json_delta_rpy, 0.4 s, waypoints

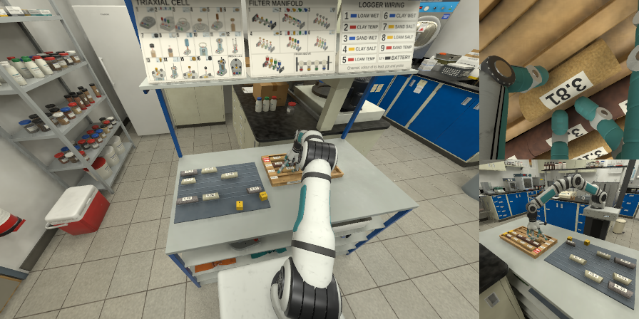R 696 -307 906, 3 0 -100, 100 -2 3, 38, tips 0 -30 146, 100 -32 140, 14 21 146, -14 21 146, -100 -32 140. Base. Camera 26 169 1664, 72 -14 -68, -18 -98 0

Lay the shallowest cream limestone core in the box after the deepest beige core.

{"arm": {"position": {"x": 6.5, "y": 41.1, "z": 48.0}, "rotation": {"roll": 0.0, "pitch": 0.1, "yaw": 0.0}, "grip": 0.32, "thumb": {"thumb_x": 0.0, "thumb_y": -4.4, "thumb_z": 0.3}, "index": {"index_x": 9.0, "index_y": -3.3, "index_z": -6.8}, "middle": {"middle_x": 6.1, "middle_y": 7.1, "middle_z": 0.0}, "ring": {"ring_x": -6.2, "ring_y": 6.2, "ring_z": 0.0}, "little": {"little_x": -7.8, "little_y": -2.3, "little_z": -6.7}}}
